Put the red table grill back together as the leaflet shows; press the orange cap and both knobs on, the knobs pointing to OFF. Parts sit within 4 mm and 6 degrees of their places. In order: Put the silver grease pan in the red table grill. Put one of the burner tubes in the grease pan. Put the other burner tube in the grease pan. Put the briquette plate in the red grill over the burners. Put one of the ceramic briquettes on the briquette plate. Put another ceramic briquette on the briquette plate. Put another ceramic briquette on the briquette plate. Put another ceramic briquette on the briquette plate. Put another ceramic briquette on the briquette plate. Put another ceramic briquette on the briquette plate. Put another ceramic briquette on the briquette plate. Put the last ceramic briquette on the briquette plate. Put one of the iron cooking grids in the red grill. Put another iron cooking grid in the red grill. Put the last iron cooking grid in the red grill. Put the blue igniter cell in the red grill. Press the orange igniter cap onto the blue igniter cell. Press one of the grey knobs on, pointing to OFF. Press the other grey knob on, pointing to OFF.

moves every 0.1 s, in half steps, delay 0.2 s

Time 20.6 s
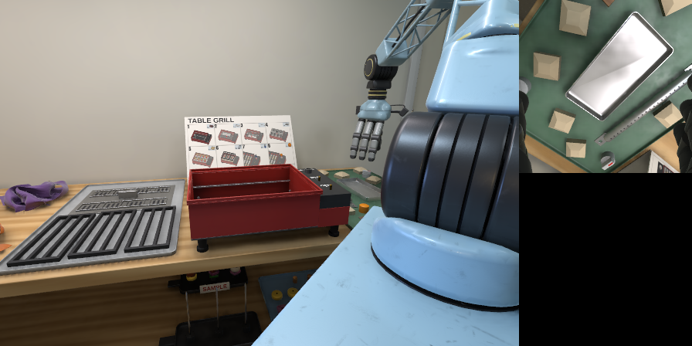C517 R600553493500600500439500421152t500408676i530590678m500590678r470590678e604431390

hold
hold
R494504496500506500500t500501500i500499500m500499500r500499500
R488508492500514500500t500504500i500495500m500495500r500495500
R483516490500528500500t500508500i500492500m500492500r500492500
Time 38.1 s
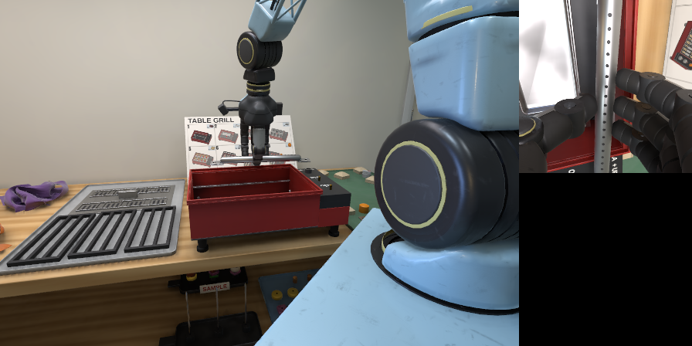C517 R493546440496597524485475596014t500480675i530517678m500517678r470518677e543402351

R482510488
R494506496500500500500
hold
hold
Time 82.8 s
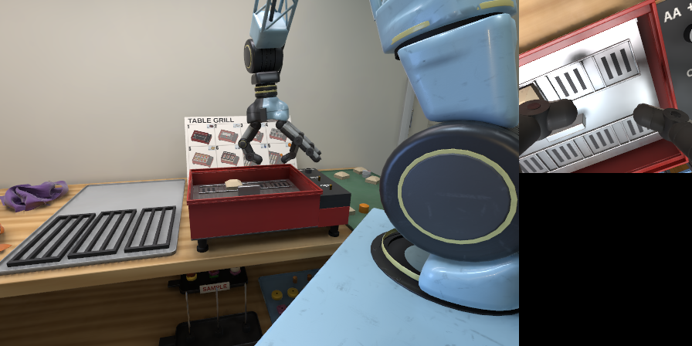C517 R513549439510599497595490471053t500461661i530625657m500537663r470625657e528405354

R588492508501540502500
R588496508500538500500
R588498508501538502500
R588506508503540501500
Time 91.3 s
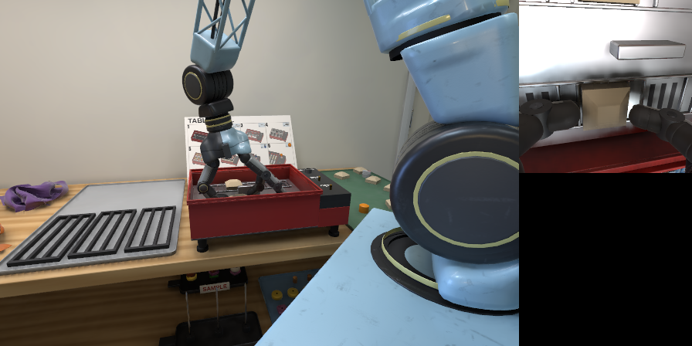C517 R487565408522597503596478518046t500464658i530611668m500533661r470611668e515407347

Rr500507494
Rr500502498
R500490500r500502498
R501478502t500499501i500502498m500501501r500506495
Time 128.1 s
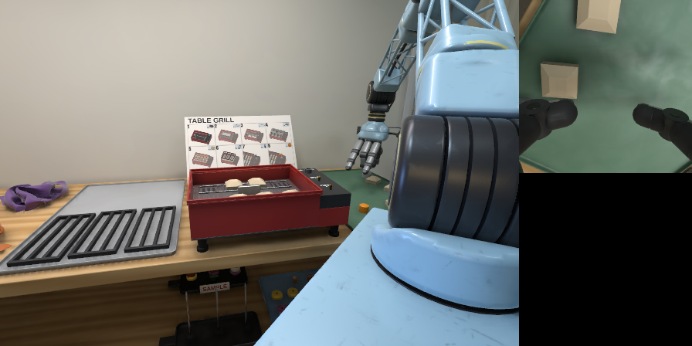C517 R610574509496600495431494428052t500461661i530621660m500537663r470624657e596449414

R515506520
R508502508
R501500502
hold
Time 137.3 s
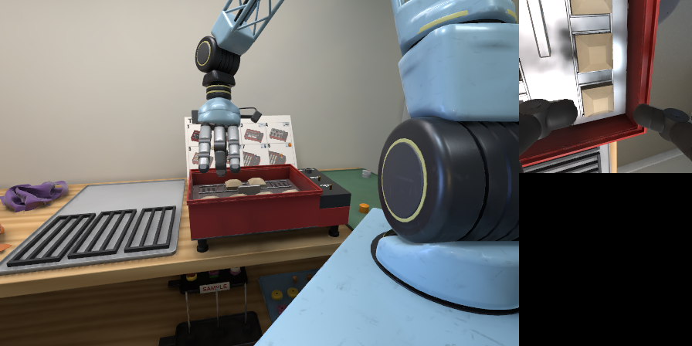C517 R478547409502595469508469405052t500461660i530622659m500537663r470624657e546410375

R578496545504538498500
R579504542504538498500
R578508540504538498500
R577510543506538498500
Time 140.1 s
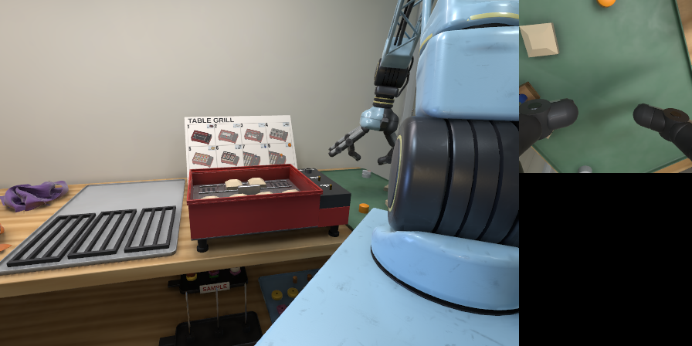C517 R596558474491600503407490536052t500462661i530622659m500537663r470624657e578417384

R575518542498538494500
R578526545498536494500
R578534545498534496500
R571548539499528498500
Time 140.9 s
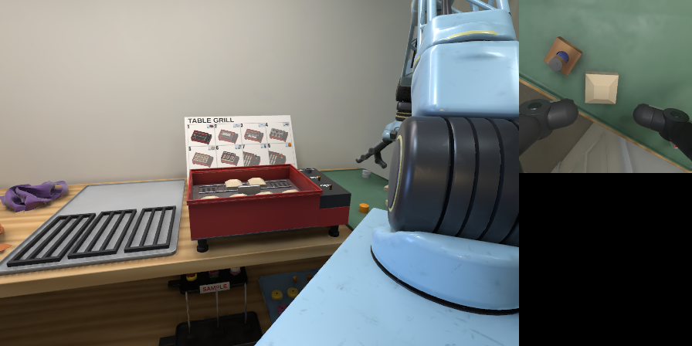C517 R625573491496600503432495573052t500462661i530622659m500537663r470624657e587435404

R498512501
hold
R499500498
hold
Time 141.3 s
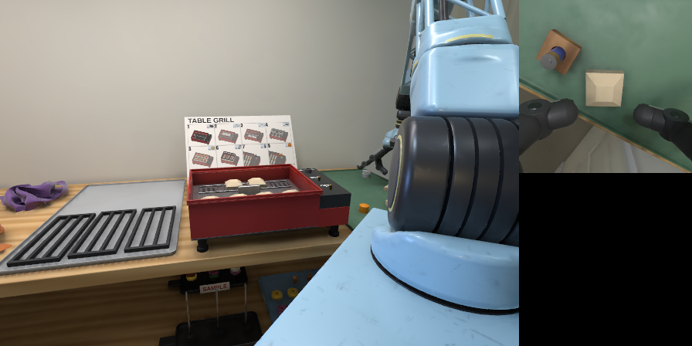C517 R625577491497600503432495573052t500462661i530622659m500537663r470624657e588437406

hold
R500510500
R500524500
R500542500
R500552500
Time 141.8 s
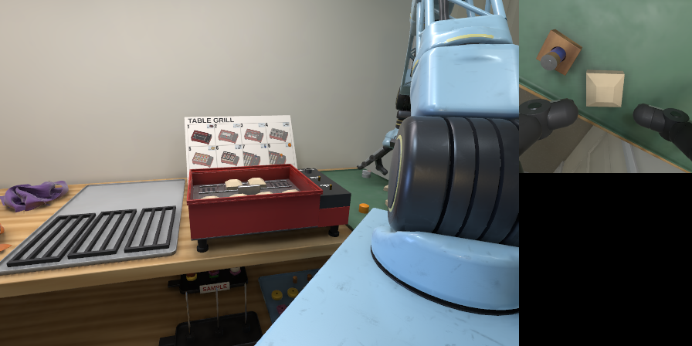C517 R625578491497600503432495573052t500462661i530622659m500537663r470624657e588438407

R498548501
R498534501500500500500t500502497i500503497m500498497
R499520498t500505497m500494497
R500510500t500508497
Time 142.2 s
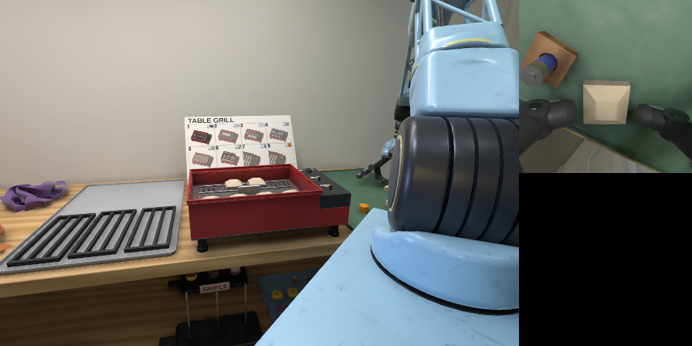C517 R625588491497600503432496573052t500462661i530622659m500537663r470624657e590442411

Rt500508499i500503497m500496500
R500500500t500497501m500498499
Rt500498501i500502498m500494498r500497503
Rt500501500i500498502m500490496r500493506
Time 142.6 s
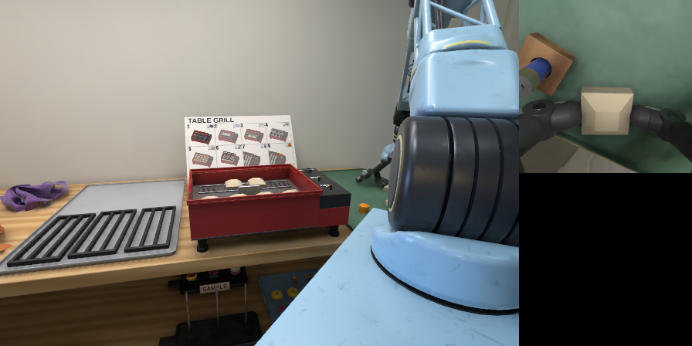C517 R625590491497600503432496573042t500468658i530621660m500533661r470624657e590443411

Rt500504499i500494505r500493506
Ri500492506m500491497r500492506
Rt500506497i500492506m500492498r500492506
Rt500506496i500494504r500492506
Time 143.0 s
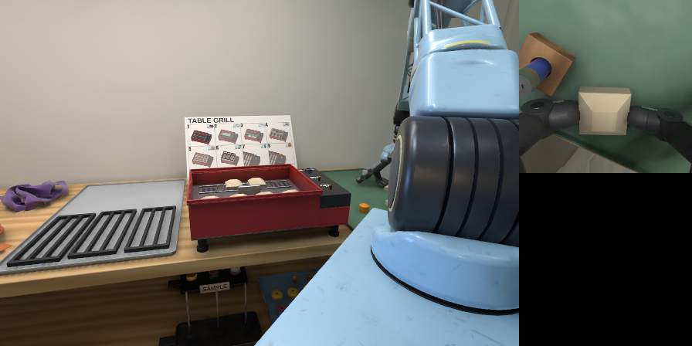C517 R625590491497600503432496573042t500465659i530617664m500530659r470618663e590443411

Ri500495503r500492505
R500490500t500507497i500496503m500489497r500492505
R499478498i500494503r500492505
R495456498i500496503r500492504
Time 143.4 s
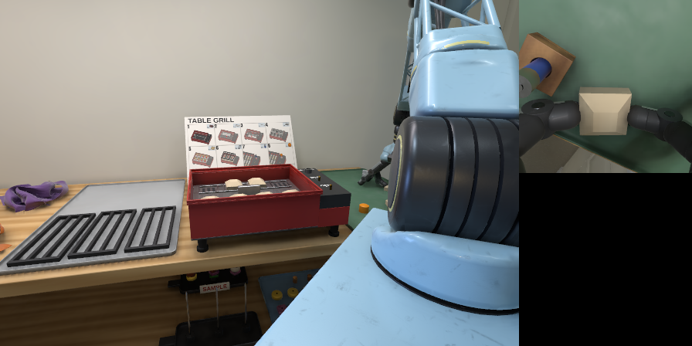C517 R625590491497600503432496573041t500466658i530609669m500530660r470610669e590443411

R487436495500502500500
R466422486501504502500i500498501r500496502
R446418480501506502500i500502498r500495502
R425426473501508502500
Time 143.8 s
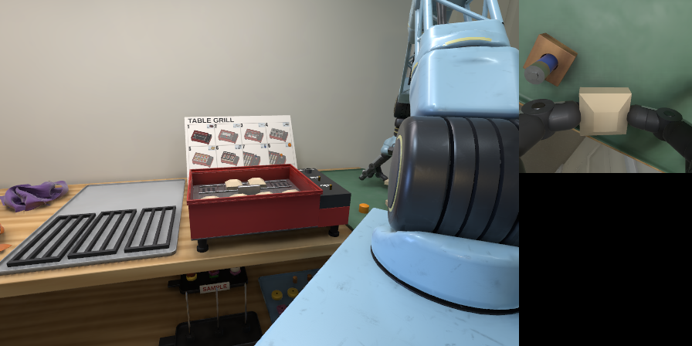C517 R623580490497600504432495574041t500466657i530605672m500530660r470599674e586435405

R410442467501508502500
R402458464503510503500
R398466461503510503500
R396474462502510504500
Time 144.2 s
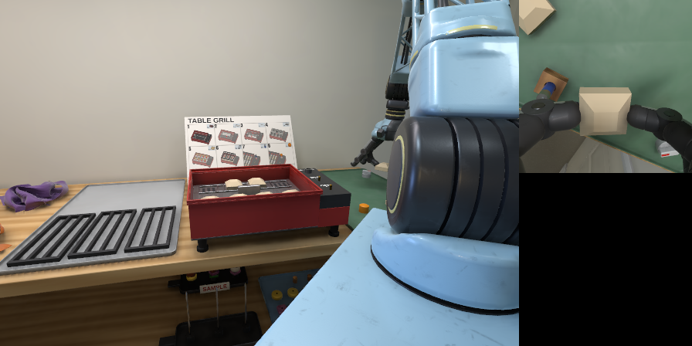C517 R607566484496600506437493577041t500466657i530601675m500530660r470595676e575423394

R395478463502510504500
R395480463502510504500
R396478460502510504500
R396480460503510503500
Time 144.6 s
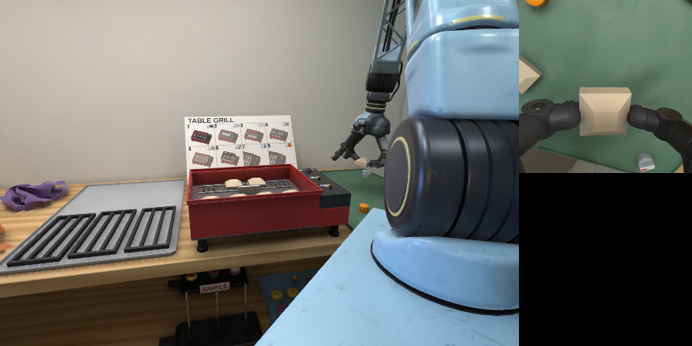C517 R587561478495600508442490581041t500466657i530601675m500530660r470595676e567417386

R394480461503512503500
R394480461502512504500
R394478461502510504500
R396480460503510503500
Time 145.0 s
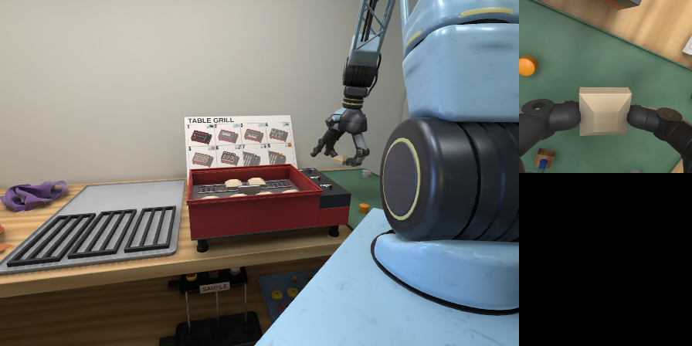C517 R562556468494599512450487586041t500466657i530601675m500530660r470595676e555409373

R396480460503510503500
R395480463503510503500
R395480463503510503500
R394480461503510503500
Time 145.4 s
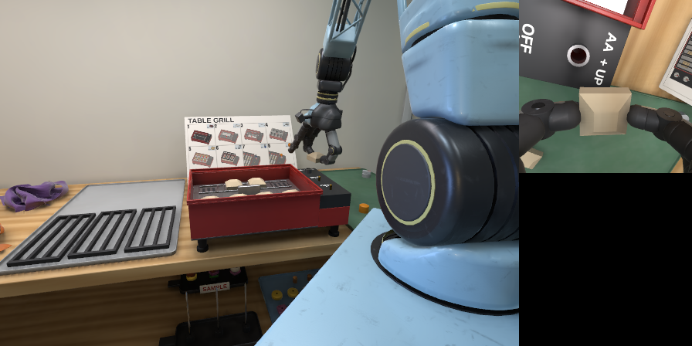C517 R540552460493599515457484589041t500466657i530601675m500530660r470595676e548405363

R396478460503510503500
R396480460503510501500
R394480461503510501500
R394480461503508503500
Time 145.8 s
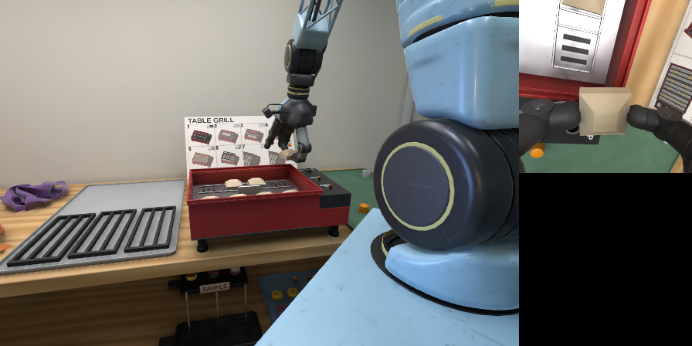C517 R518548452494598518465481592041t500466657i530601675m500530660r470595676e543403354

R396480460503510503500t500506499m500488495
R396482460503510503500
R392484462503510503500
R392492462503510503500
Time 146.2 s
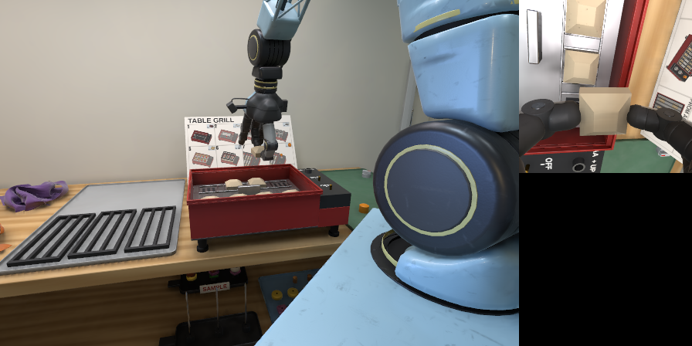C517 R495544443494597522472478593041t500466658i530601675m500530660r470595676e538402348

R395502463503508501500
R408522468501506502500
R425538473501504502500
R453544483
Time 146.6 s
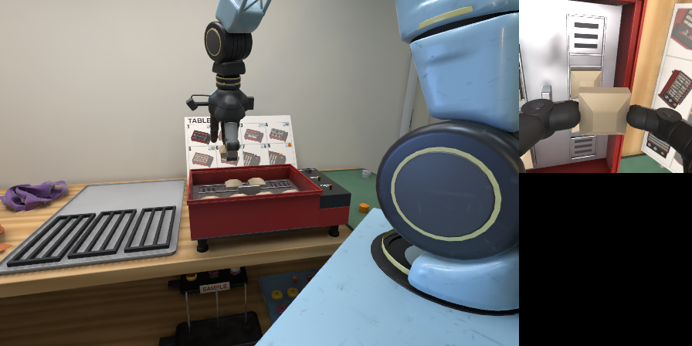C517 R473543435495597524478475594041t500466658i530601675m500529660r470595676e530403348

R476542491
R494528496
R500512500
hold
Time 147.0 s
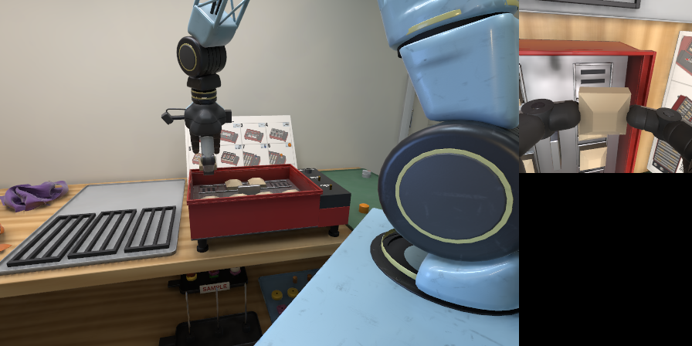C517 R464552432495597524480475595041t500466658i530601675m500529660r470595676e524405352

hold
R503510501507500501500
R503520501512500502500
R502536499509500500500
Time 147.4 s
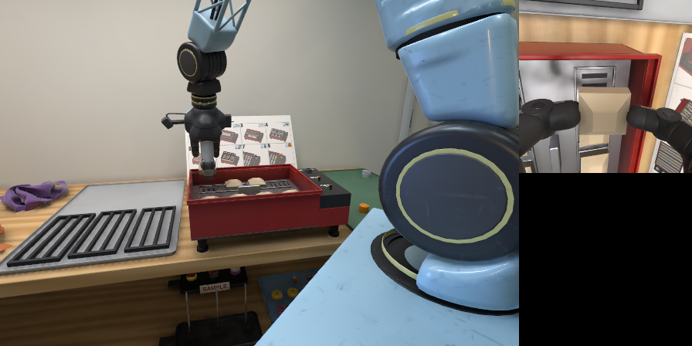C517 R464553433495597525480474595041t500466658i530601675m500529660r470595676e523405352

R500548500504500500500t500505499i500506497m500492497
R500544500t500502499i500502499m500497499
R499528498t500499500i500499501m500501500
R500514500
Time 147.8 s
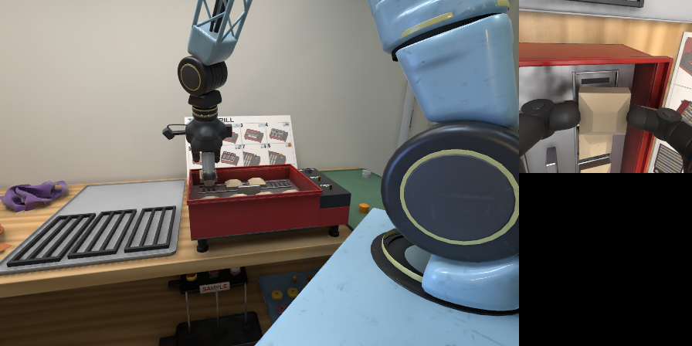C517 R464561433494595530480469593041t500465658i530604673m500529660r470595676e517408354

R500508500t500499500
R500506500t500498500i500507496m500503500r500510495
Rt500499500i500512492r500519489
Ri500517487m500503500r500520488
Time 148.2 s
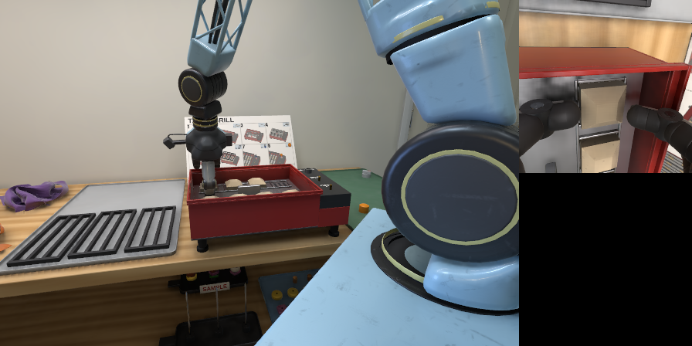C517 R464564433494595530480469593043t500464658i530602674m500531660r470595676e515409355

Ri500513490r500518488
Ri500511491
Ri500507494r500507494
R500498500r500504496
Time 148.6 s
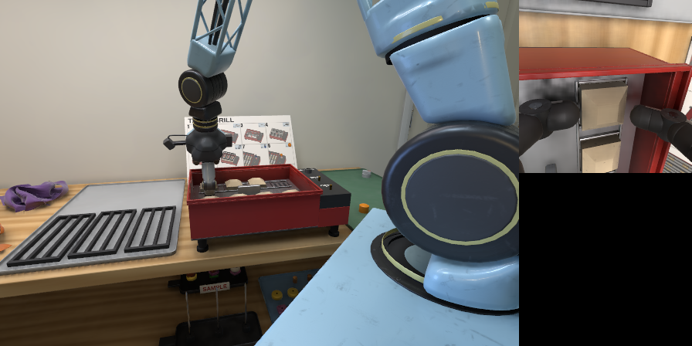C517 R464564433494595530480469593047t500464658i530619662m500534660r470619662e515409355

R502488499i500502498
R504478500t500498502m500502502
R523468503500502500500m500503503r500501499
R545464509500506500500
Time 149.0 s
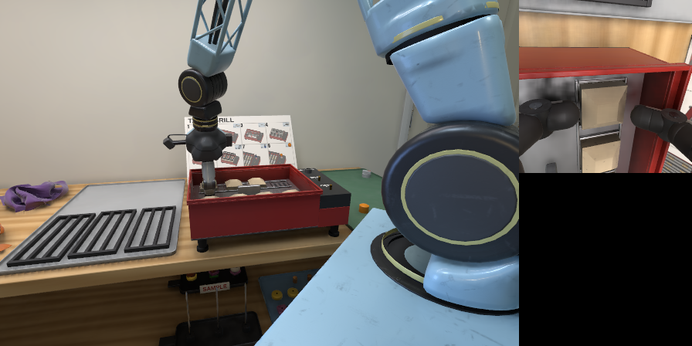C517 R464563432494595530480469593047t500464658i530624657m500534660r470624657e517408354

R575468511498516501500t500499501m500501501
R595474513496526500500
R604482514495534498500
R602486515496538500500
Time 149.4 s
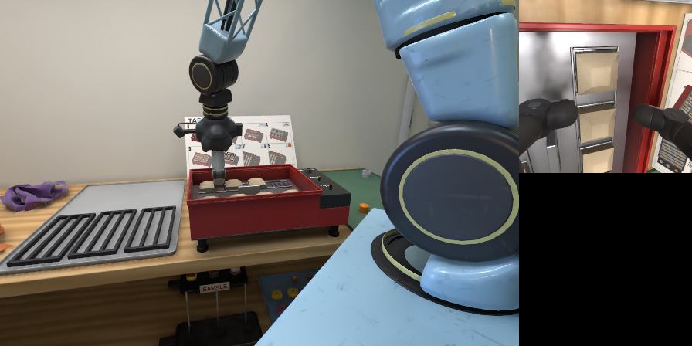C517 R476556434496595530488470595052t500462661i530624657m500537663r470624657e527404350

R602490515494538501500
R603490516493538499500
R601490517493540499500
R601492517496540500500
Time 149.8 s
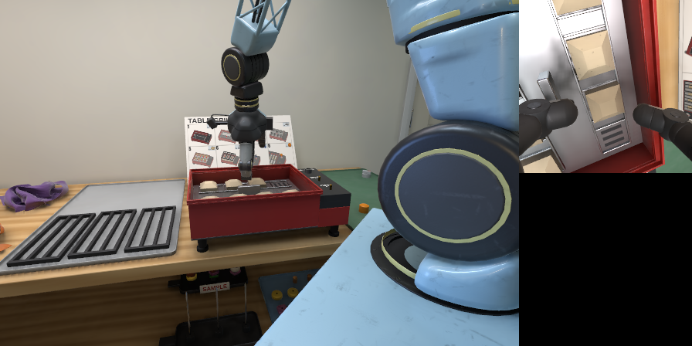C517 R498553437503596526514474596052t500462661i530624657m500537663r470624657e533402348

R603492516496538500500
R603492516494538502500
R600492515494538502500
R602492515496540502500
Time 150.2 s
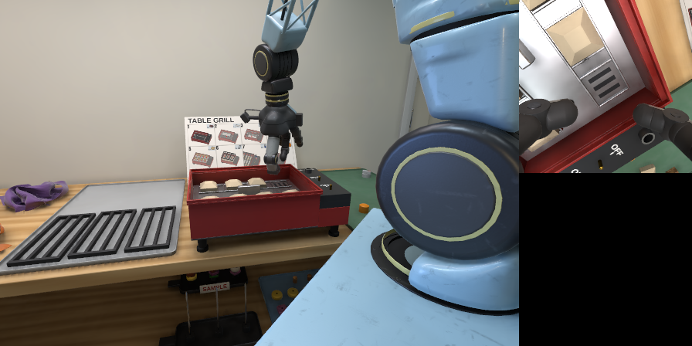C517 R520551441509597520541478589052t500462661i530624657m500537663r470624657e538402348

R602492515496540502500
R603492516494538502500
R603492516494538502500
R603492516496538502500
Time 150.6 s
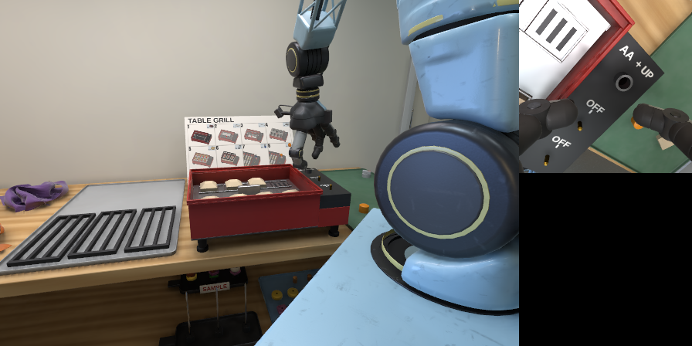C517 R539550443511598515563481576052t500462661i530624657m500537663r470624657e541402350

R602490515497538503500e519504524
R602492515497538503500e521506528
R605492516497540503500
R603494516497540503500
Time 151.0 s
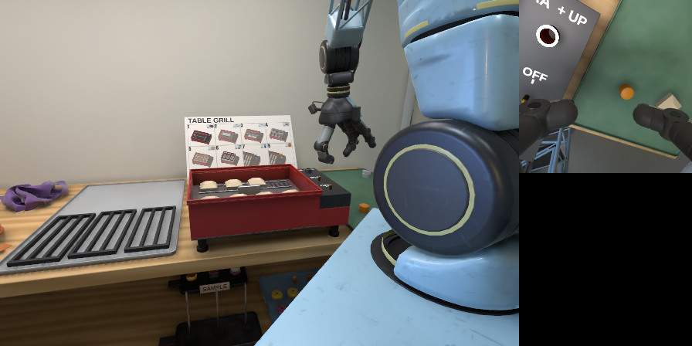C517 R561548447512599508582486556052t500461661i530624657m500537663r470624657e544403355

R603498516499538503500
R602506515499538503500
R600520514500538504500
R593538514500538504500
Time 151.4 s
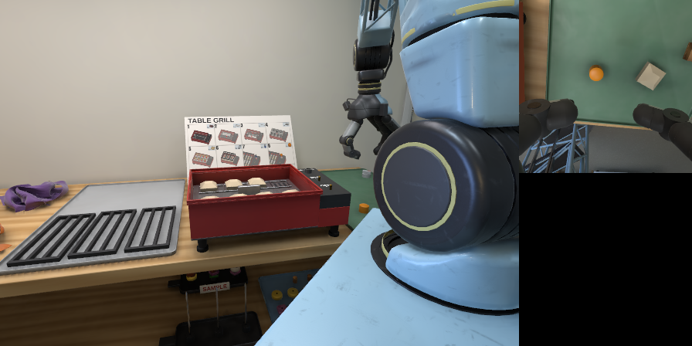C517 R583547450510599503595490530052t500461661i530624657m500537663r470624657e548405362

R582560513500538504500
R566578511500536504500
R546590506501530502500
R530590504503522501500
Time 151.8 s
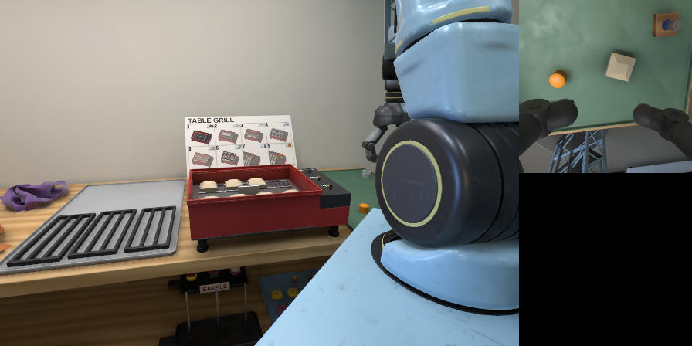C517 R602555453506600500600494502052t500462661i530624657m500537663r470624657e552411377

R513574501503512501500
R504550500
R500528500
R497512499
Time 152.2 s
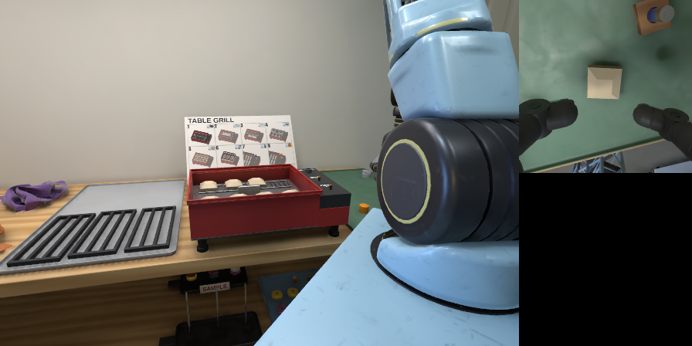C517 R610574454504600499599496485052t500462661i530624657m500537663r470624657e557421394

R499504498
hold
hold
R500510500
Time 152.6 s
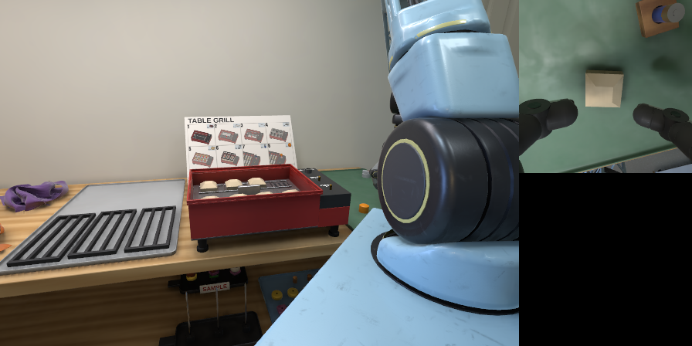C517 R610577454504600499599496485052t500462661i530624657m500537663r470624657e557421395

R500524500
R500542500
R500552500499502498500
R499546498
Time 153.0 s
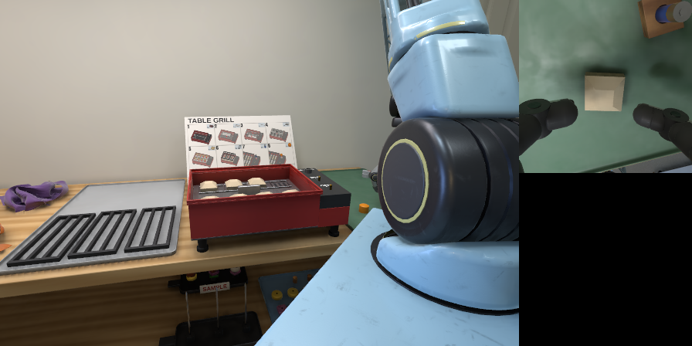C517 R610582454504600499599496485052t500462661i530624657m500537663r470624657e558424398

R498534501t500502497m500498497
R499520498t500506497m500495497
R500512500m500492498
Rm500496499
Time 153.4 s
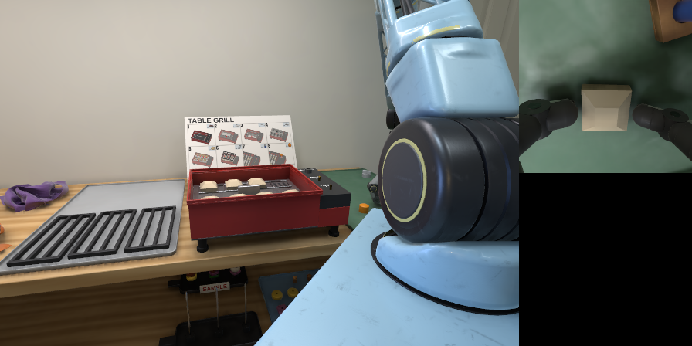C517 R610589454505600499599495484049t500463660i530624657m500535661r470624657e559427402

Rt500497502m500499500
Rt500499501i500498502m500496498r500498502
Rt500502500i500494505m500492497r500495504
Rt500505499i500493506m500491496r500493506
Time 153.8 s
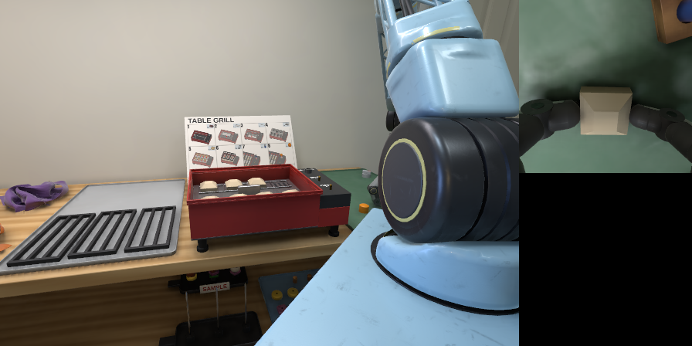C517 R610590454505600499599495484044t500464659i530624657m500532661r470624657e559428403

Ri500492506r500492506
Rt500506497i500492506m500492498r500492506
Rt500506496i500492506r500492506
R500498500i500492505r500492505
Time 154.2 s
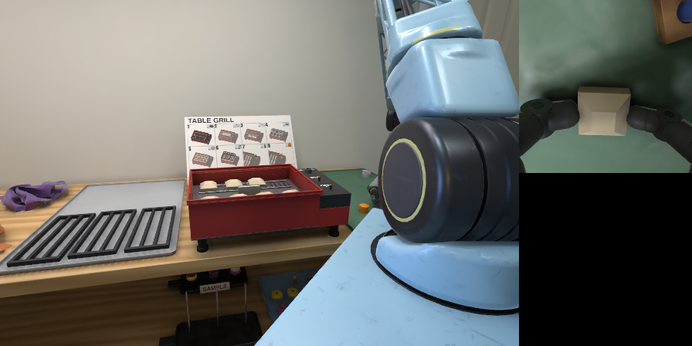C517 R610590454505600499599495484041t500465659i530615665m500529659r470615664e559428403

R500490500i500492505r500492505
R497480499t500505498i500492505r500492505
R490462498500494500500i500492505m500491497r500492504
R480444498500486500500i500492504r500492504e485464456
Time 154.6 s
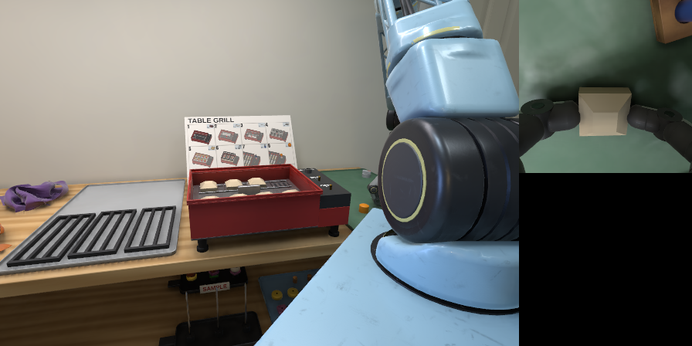C517 R610589454505600499599495484041t500466657i530606670m500530660r470607670e559428403

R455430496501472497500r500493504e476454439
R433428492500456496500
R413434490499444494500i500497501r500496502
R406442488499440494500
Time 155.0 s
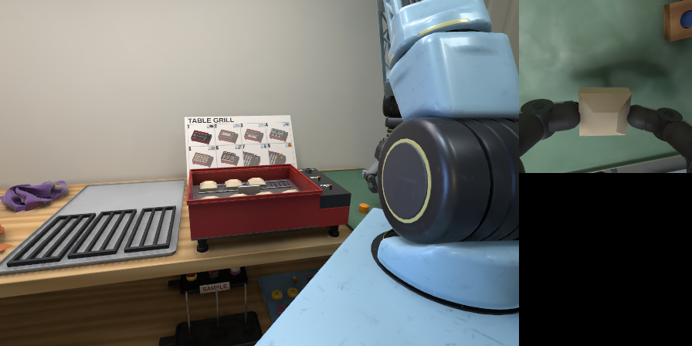C517 R601575453506600501600494504041t500466657i530597675m500530660r470597675e554418390

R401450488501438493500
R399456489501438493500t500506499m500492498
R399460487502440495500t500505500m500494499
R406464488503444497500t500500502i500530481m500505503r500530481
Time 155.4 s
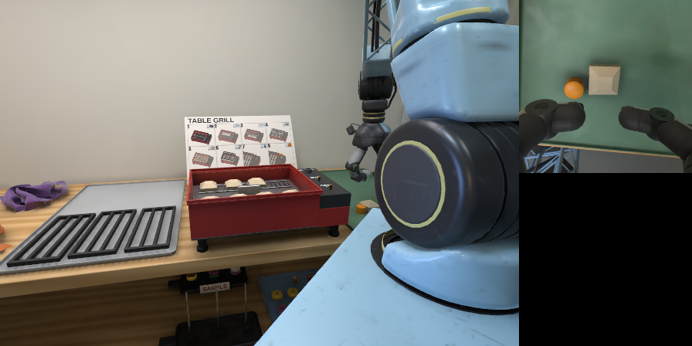C517 R583565451510599505590489542029t500470656i530595676m500522657r470594676e548411377

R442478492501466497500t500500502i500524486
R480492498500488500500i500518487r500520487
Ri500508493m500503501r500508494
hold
